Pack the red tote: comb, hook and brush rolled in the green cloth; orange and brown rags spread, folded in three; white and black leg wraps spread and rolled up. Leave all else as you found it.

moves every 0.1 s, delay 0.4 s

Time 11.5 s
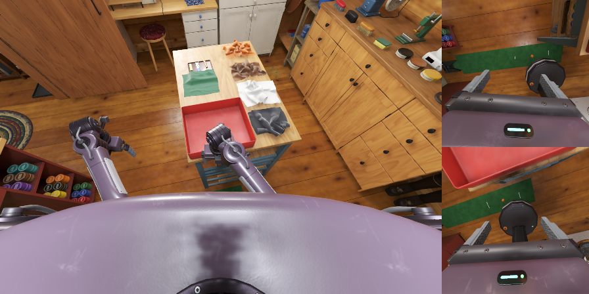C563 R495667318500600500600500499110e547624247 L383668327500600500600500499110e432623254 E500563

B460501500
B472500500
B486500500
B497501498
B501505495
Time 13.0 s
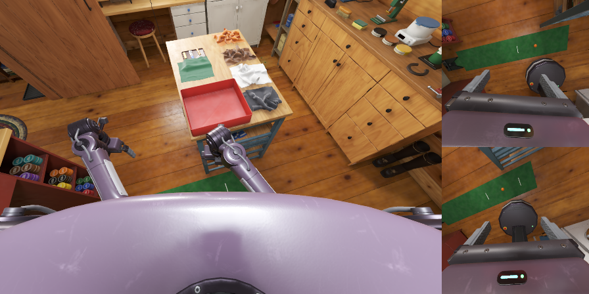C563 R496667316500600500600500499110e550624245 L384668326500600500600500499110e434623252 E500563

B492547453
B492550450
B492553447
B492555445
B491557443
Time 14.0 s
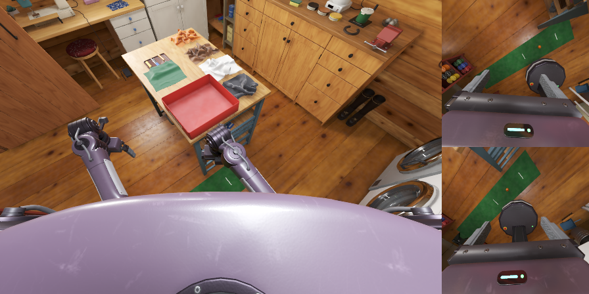C563 R495667317500600500600500499110e550624249 L383667327500600500600500499110e435623253 E500563

B491562438
B490561438
B490559439
B490559440
B491558442
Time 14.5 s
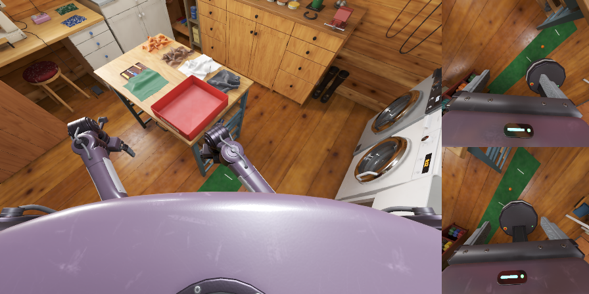C563 R494667318500600500600500499110e548624248 L382668328500600500600500499110e432623255 E500563

B492557442
B492556444
B491553447
B491550450
B492548453
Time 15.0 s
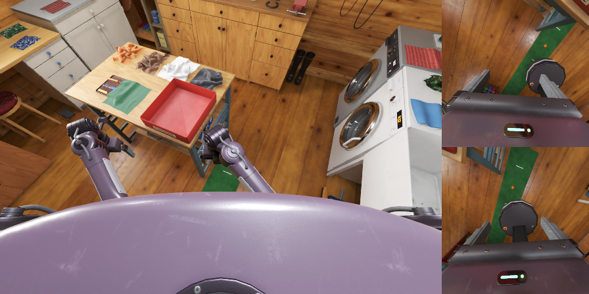C564 R492667316500600500600500499110e544624245 L380668326500600500600500499110e429623252 E500563

B493545456
B493541458
B494538461
B494535465
B494532471
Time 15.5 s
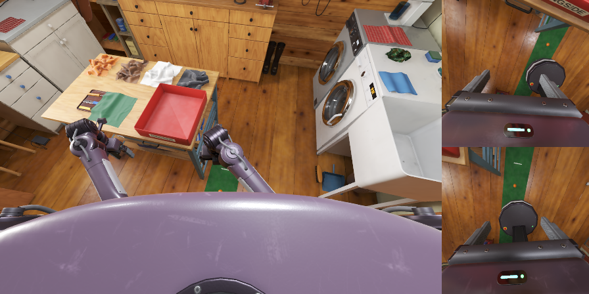C563 R492667317500600500600500499110e545624246 L380668326500600500600500499110e430623253 E500563

B495529475
B496524477
B497519479
B498514484
B498509490
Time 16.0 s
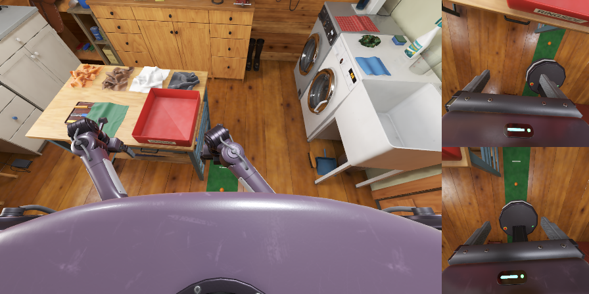C563 R495667318500600500600500499110e549624248 L383668327500600500600500499110e433623255 E500563

B498504495
B499501498
B501503500
B502507500
B503512500
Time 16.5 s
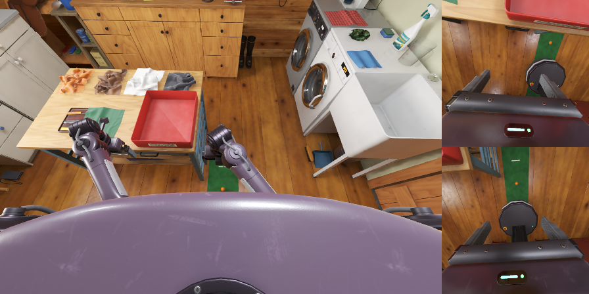C563 R496668316500600500600500499110e550624244 L384668325500600500600500499110e435624251 E500563

B504517500
B505522500
B506526500
B507530500
B508534500
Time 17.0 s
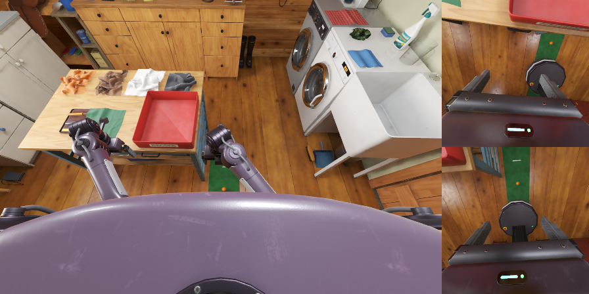C564 R495668316500600500600500499110e549624244 L383668325500600500600500499110e434623251 E500563

B509537500
B510540500
B510544500
B511548500
B512551500
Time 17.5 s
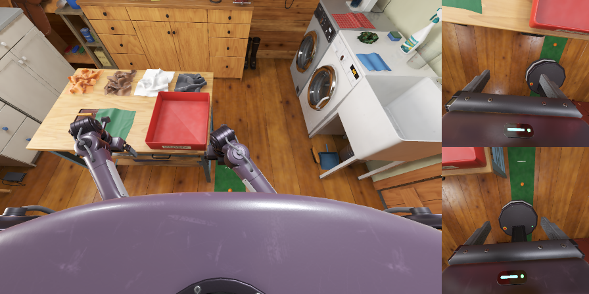C563 R500667316500600500600500499110e555624242 L388668326500600500600500499110e440623250 E500563

B513554500
B513556500
B513557500
B514558500
B514559500
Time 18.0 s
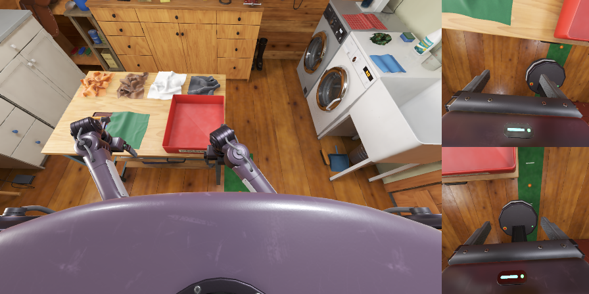C563 R500667316500600500600500499110e555624242 L388668326500600500600500499110e440623250 E500563

B514560500
B515560499
B515560499
B514561500
B514561501
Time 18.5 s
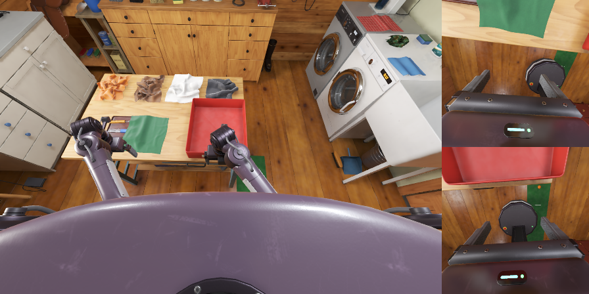C563 R499667316500600500600500499110e553624242 L387668325500600500600500499110e438623250 E500563

B514561500
B514559500
B513556500
B513554500
B512553500
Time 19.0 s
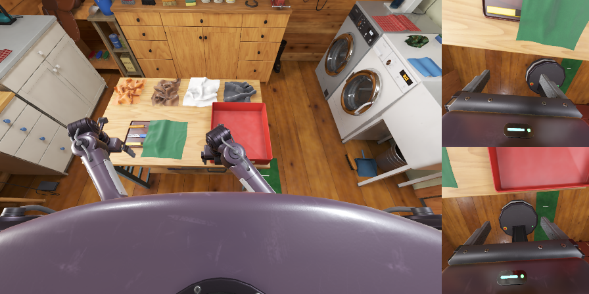C563 R496667316500600500600500499110e551624244 L384668325501600500600499499110e436623251 E500563

B512550500
B511547500
B511544500
B510541500
B509538500
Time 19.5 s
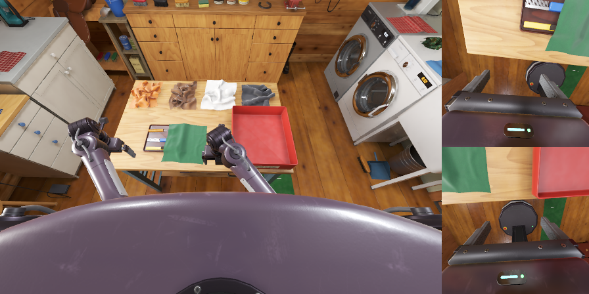C563 R496667316500600500600500499110e550624244 L384668325500600500600500499110e435623251 E500563

B508534500
B507529500
B506525500
B505521499
B504517499
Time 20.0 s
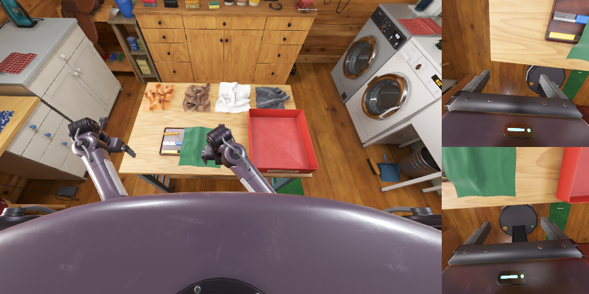C563 R496667316500600500600500499110e551624244 L384668325500600500600500499110e436623251 E500563

B503512500
B502508501
hold
hold
hold
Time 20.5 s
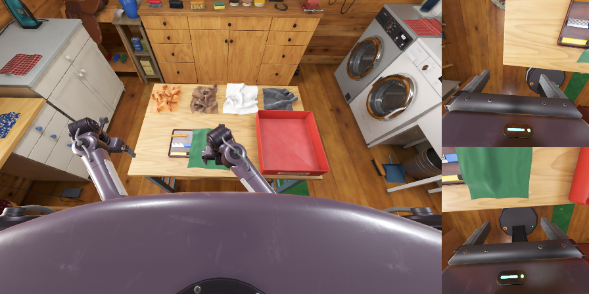C563 R497667316500600500600500499110e551624244 L384668325500600500600500499110e436623251 E500563

B503500500
B512500500
B523500501
B530500501
B528501500
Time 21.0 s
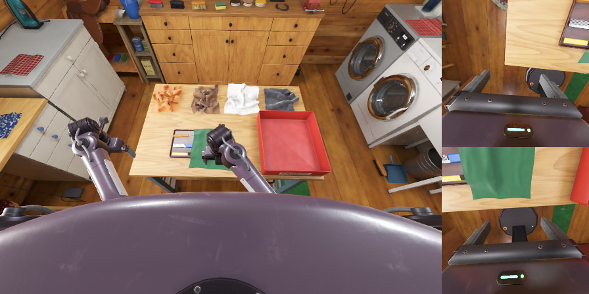C563 R496667316500600500600500499110e550624244 L384668326500600500600500499110e435623252 E500563

B519500500
hold
hold
hold
hold
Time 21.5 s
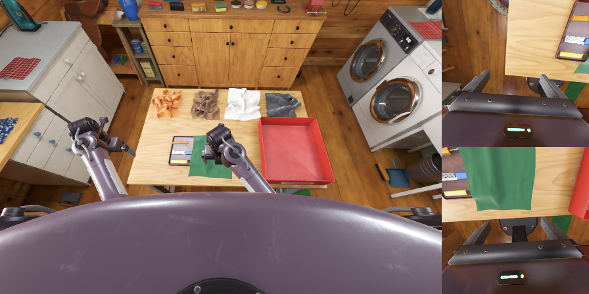C564 R496668315500600499600500499110e550623241 L384669325500600499600500499110e435622248 E500563

hold
hold
hold
hold
hold
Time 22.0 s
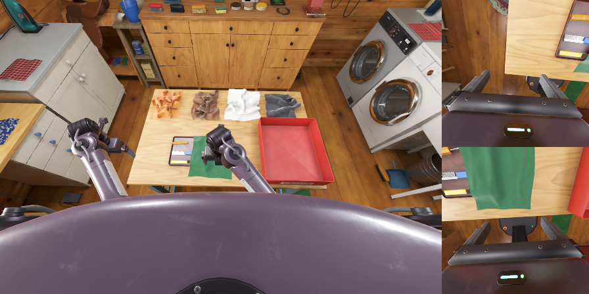C563 R496667317500600500600500499110e550624245 L384668326500600500600500499110e435623252 E500563

hold
R501501499 L501500499
R500507501e498507502 L501506501e498506502
R500514501e498515502 L501514501e498515502
R501520500e499520501 L501521500e499520501
